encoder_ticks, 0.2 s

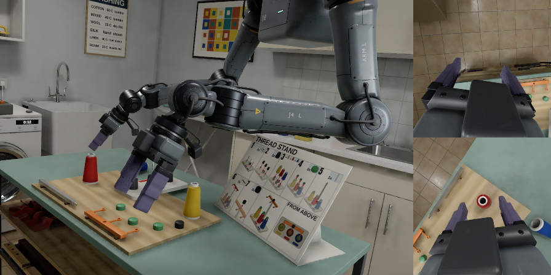R joints 9 24 -9 74 -19 -44 38, 582 -376 963, 56 -7 -83, -12 -99 0, 74. L joints -17 11 -1 114 11 -71 18, 427 333 1037, 44 18 -88, 39 -92 0, 94. Torso joints 691. Base. Camera 419 979 1280, -18 -97 -19, -98 16 10
2153,2321,1947,2888,1829,1548,2482,74,1859,2168,2036,3345,2175,1237,2252,94,691,0,0,2048

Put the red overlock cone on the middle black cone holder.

2156,2319,1943,2876,1836,1557,2477,74,1859,2168,2036,3345,2175,1237,2252,94,691,0,0,2048
